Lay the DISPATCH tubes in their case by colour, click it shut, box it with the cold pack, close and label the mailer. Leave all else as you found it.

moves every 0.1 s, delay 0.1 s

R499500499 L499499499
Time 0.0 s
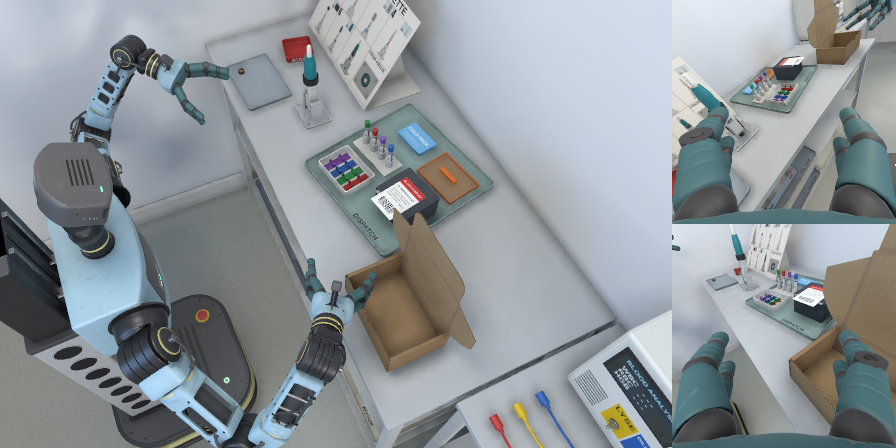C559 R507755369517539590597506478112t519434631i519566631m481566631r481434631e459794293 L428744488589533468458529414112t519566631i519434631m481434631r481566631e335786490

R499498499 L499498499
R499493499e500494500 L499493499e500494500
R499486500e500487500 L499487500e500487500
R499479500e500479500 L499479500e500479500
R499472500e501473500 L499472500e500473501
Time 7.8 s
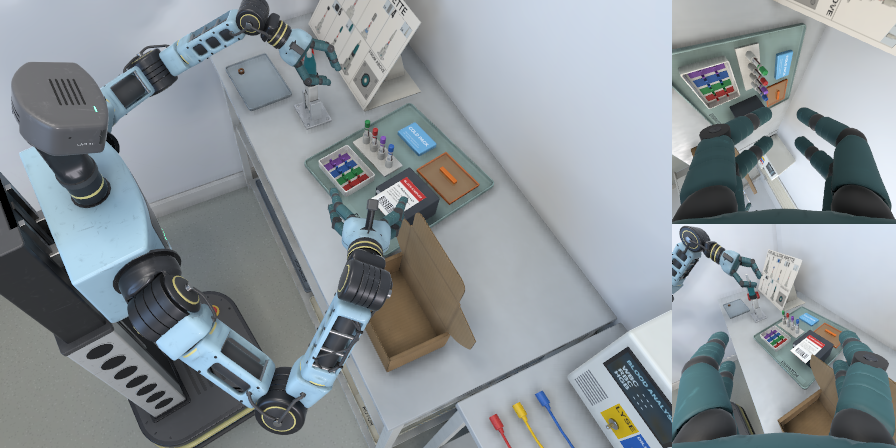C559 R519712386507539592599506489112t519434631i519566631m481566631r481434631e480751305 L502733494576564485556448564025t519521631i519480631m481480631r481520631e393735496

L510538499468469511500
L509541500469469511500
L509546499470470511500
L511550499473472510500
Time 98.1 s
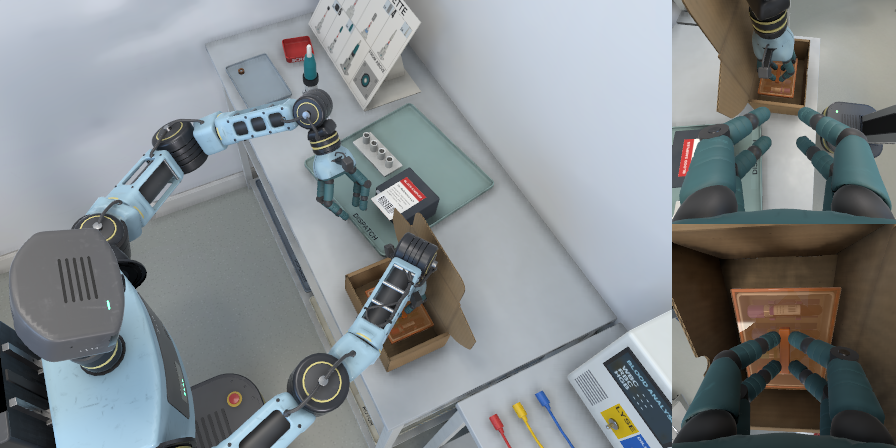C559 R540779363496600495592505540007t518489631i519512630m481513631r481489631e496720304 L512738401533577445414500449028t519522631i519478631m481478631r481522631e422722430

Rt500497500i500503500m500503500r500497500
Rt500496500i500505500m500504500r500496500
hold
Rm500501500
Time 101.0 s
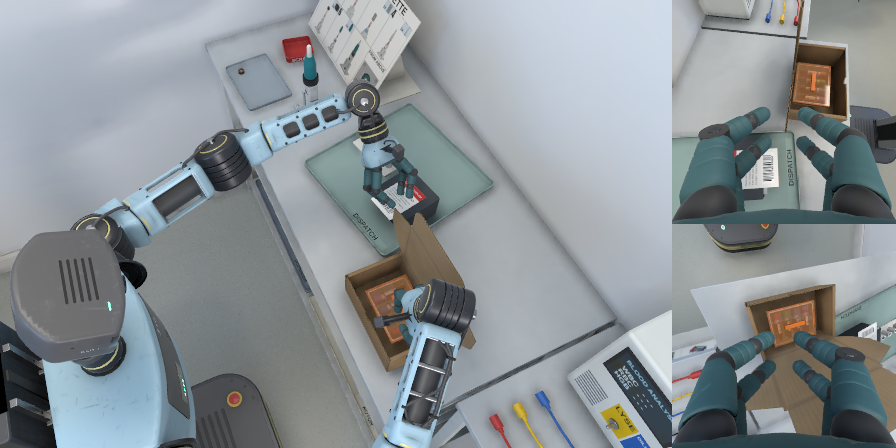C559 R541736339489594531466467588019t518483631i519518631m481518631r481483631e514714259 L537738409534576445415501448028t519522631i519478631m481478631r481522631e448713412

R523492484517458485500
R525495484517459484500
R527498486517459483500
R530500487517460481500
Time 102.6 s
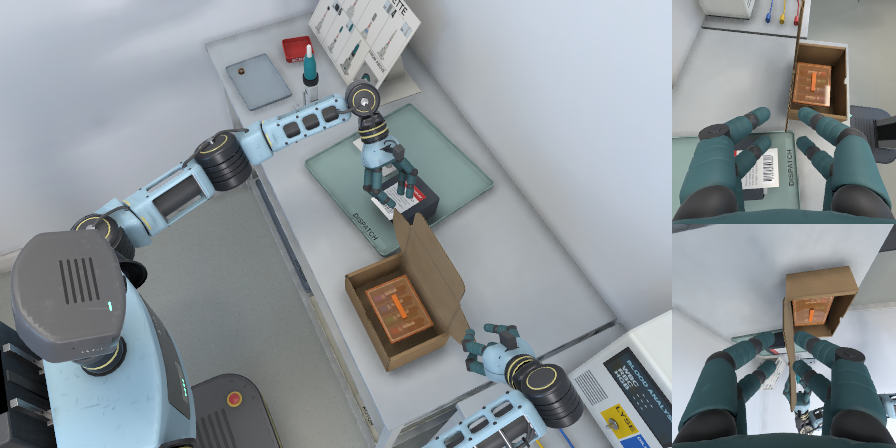C559 R572738329482576562404500471019t518483631i519518631m481518631r481483631e513715264 L537738409534576445415501448028t519522631i519478631m481478631r481522631e447713412

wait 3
R498499500 L497500499
R498499501
hold
L497499499
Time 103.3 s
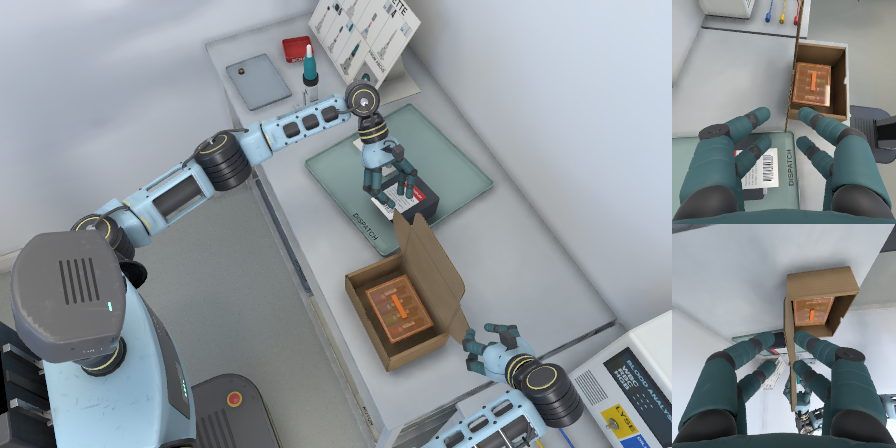C559 R572738329482576562404500472019t518483631i519518631m481518631r481483631e513714264 L537738409534576445415501448028t519522631i519478631m481478631r481522631e447713413

hold
R497500499
hold
R497501500t500495500i500504500m500504500r500495500 L498500498
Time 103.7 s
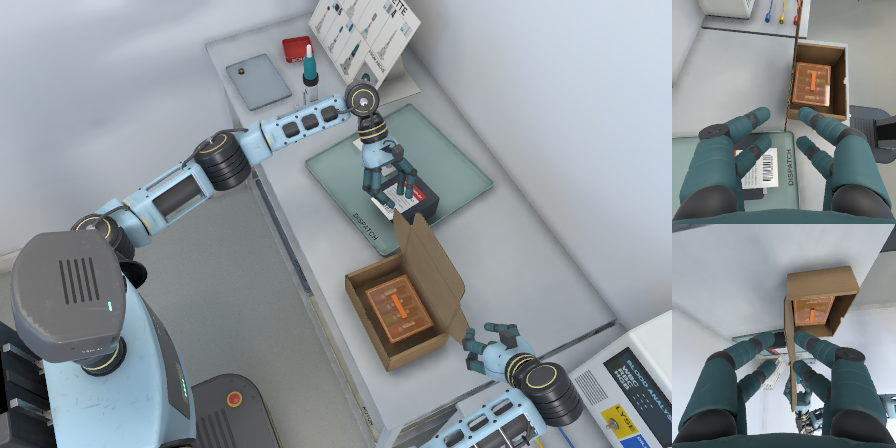C559 R572738329482576562404500472019t518483631i519518631m481518631r481483631e513715264 L536738409534576445415501448028t519522631i519478631m481478631r481522631e447713413

R495504504 L500504494500501500500
R492509509 L502509488
R489515516m500502500 L505515481
R487519520e500512502 L507519477
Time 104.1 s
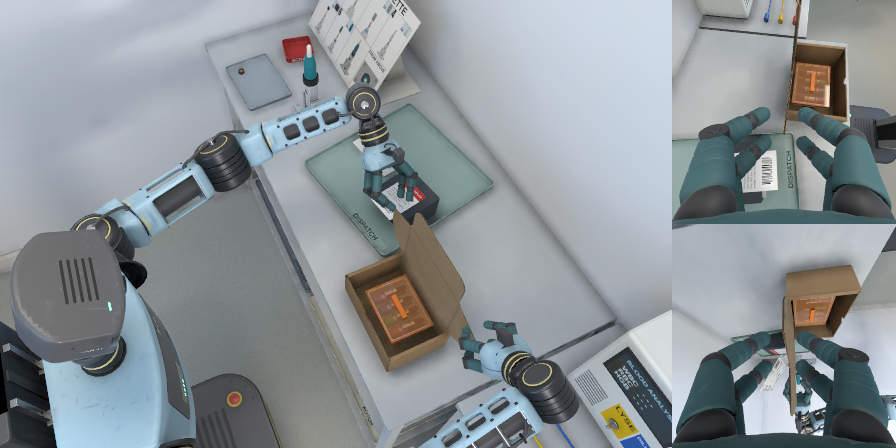C559 R570740332482576562404500472027t518478631i519522631m481521631r481478631e513717264 L537740406533577445414501449028t519522631i519478631m481478631r481522631e447715413

R488519520e499511504 L507519477
R489517517e500508504 L506516480500500500500
R492511511 L503511487
L501505492
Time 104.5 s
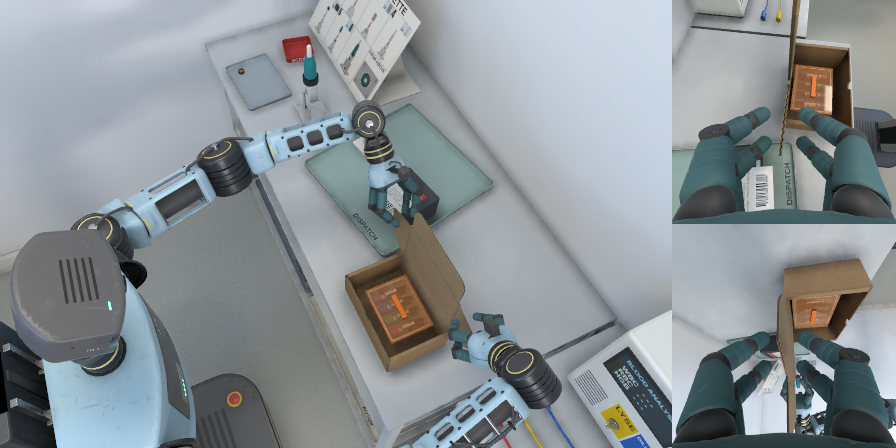C559 R567746338482576562404500472028t518478631i519522631m481522631r481478631e513720264 L540746400533577445414500449028t519522631i519478631m481478631r481522631e448718412

hold
R498500500
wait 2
Rt500505500i500495500m500495500r500506500 Lt500494500i500506500m500505500r500494500
L498499499500499500500
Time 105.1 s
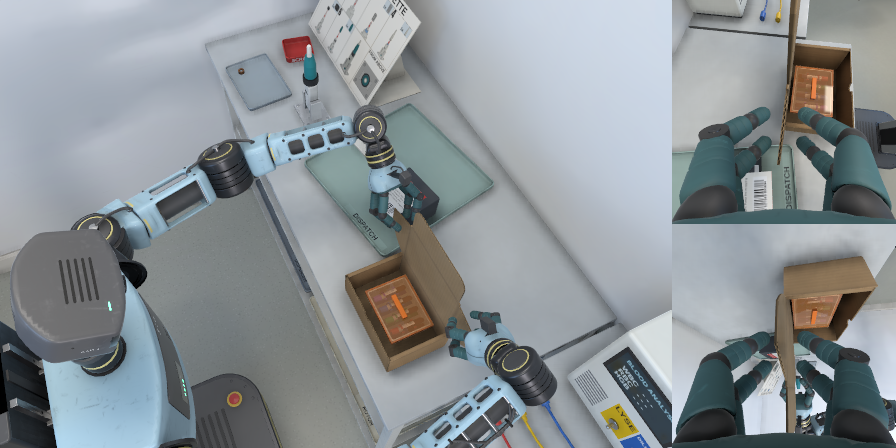C559 R567747338482576562404500472027t518478631i519522631m481522631r481478631e513720264 L540747399533577445414500449027t519522631i519478631m481478631r481522631e448718412

R498499499500501500500t500505500m500495500r500506500 Lt500494500i500506500m500505500r500494500
R497499499500503499500t500505500i500495500m500495500r500506500 L497499499500497500500t500494500i500506500m500505500r500494500
R494499498500510499500t500505500i500495500m500495500r500506500 L495500497500490500500t500494500i500506500m500505500r500494500
R491500498500519499500t500505500i500495500m500495500r500506500 L492500495500481499500t500494500i500506500m500505500r500494500
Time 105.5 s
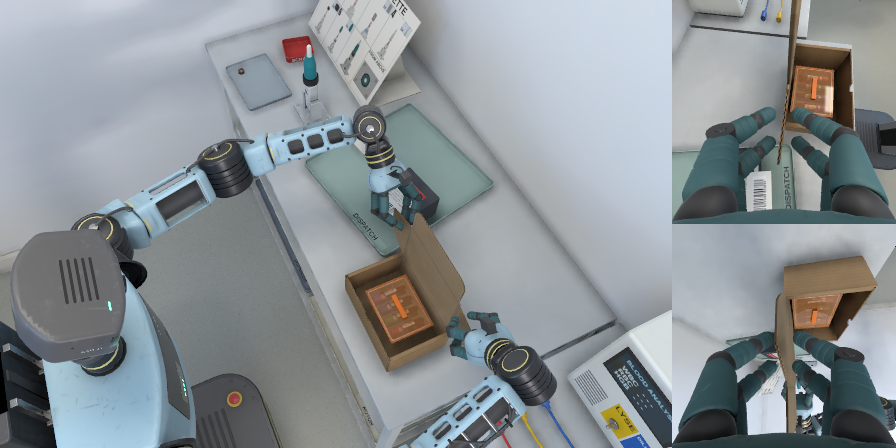C559 R567747338483576562404501473015t518485631i519516631m481516631r481486631e513722261 L540746399534577446415500447012t519514631i519486631m481484631r481515631e446719413

R487499497500525499500t500505500i500495500m500495500r500506500 L489500493500475499500t500494500i500506500m500505500r500494500
R485499497501528499500t500499500i500495500m500495500r500506500 L488499491500472498500i500506500m500503500r500494500
R483499498502528499500t500499500i500495500m500495500r500506500 L488499489500471498500t500500499i500506500m500500499r500494500
R484500500502529500500i500495500m500500499 L490499488499471498500t500496498i500503498m500506497r500497498
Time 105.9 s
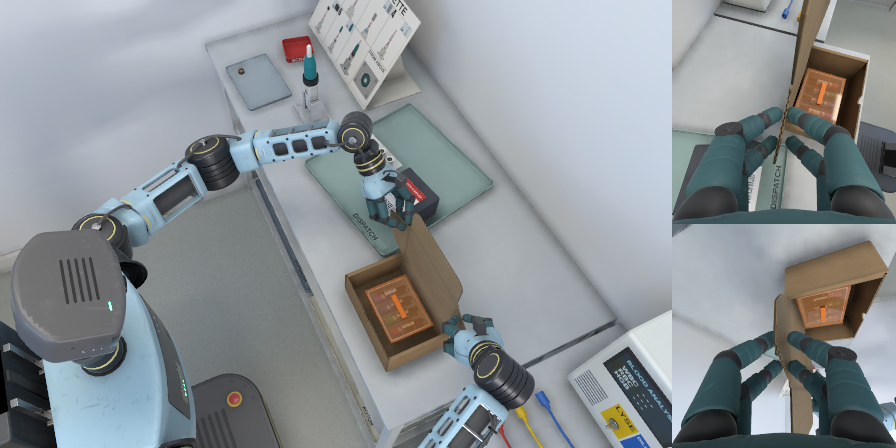C559 R564747337501577564400502499007t518486632i519510631m481511631r481492631e512727248 L538747398548577457432502427001t519509632i519492632m481486632r481508631e436724422

R485500501502529500500i500495500m500501499r500501499 L491500487499471498500t500493496i500507496m500512495r500494496
R485500503502529500500t500504499i500498499m500495499r500504498 L492499487499471498500t500489496i500510494m500518493r500491494
R486500503502529500500t500508497i500494497m500489497r500509496 L493499487499470498500i500511494r500491495
R486500504502529500500t500511495i500491494m500484494r500513494 L493499487499470498500r500493497
